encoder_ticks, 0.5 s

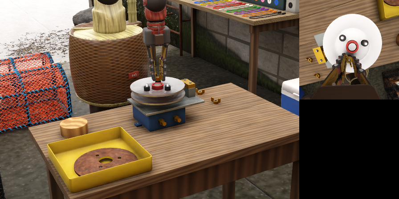R joints 19 24 25 86 0 44 9, 614 -204 168, 0 0 -100, -47 -88 0, 19. Torso joints 265. Base. Camera 1846 -1271 727, -71 59 -37, 65 76 -4
2269,2326,2335,3022,2049,2551,2148,19,265,0,0,2048

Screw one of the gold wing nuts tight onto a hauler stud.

2269,2324,2336,3023,2048,2551,2272,0,265,0,0,2048
